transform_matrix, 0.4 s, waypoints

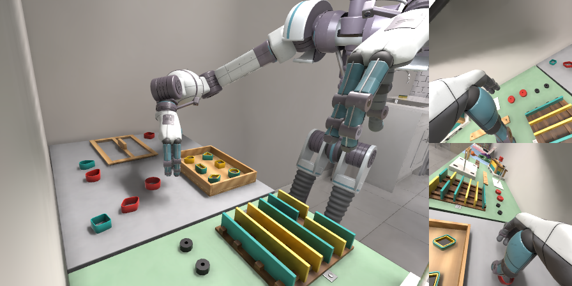R 649 -191 87, -3 1 -100, 53 85 0, 51, tips 21 22 153, 34 94 155, 9 94 154. L 598 279 333, 0 0 -100, -100 0 0, 119, tips 22 14 152, 30 -130 154, 6 -130 154. Base. Camera 991 404 416, -61 -72 -34, -78 63 7
right matrix: -0.846 0.532 -0.026 0.649 0.532 0.846 0.011 -0.191 0.028 -0.004 -1.000 0.087; gripper: 0.051; thumb: 0.021 0.022 0.153; index: 0.034 0.094 0.155; middle: 0.009 0.094 0.154
left matrix: 0.000 -1.000 0.000 0.598 -1.000 0.000 0.001 0.279 -0.001 0.000 -1.000 0.333; gripper: 0.119; thumb: 0.022 0.014 0.152; index: 0.030 -0.130 0.154; middle: 0.006 -0.130 0.154
base: 0.000 0.000 0.000

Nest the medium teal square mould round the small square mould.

right matrix: -0.527 0.850 -0.002 0.773 0.850 0.527 0.002 -0.158 0.003 -0.001 -1.000 0.086
left matrix: 0.000 -1.000 0.000 0.598 -1.000 0.000 0.000 0.280 0.000 0.000 -1.000 0.333
